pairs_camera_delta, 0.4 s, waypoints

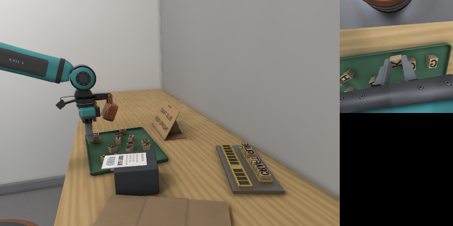R -298 90 906, 2 96 27, -43 -23 87, 25. Base. Camera 1191, -2 -96 -27

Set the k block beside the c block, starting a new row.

position x=+58 y=-29 z=-29 rotation rx=+0.3 ry=+12.4 rz=+3.5 grip=-25
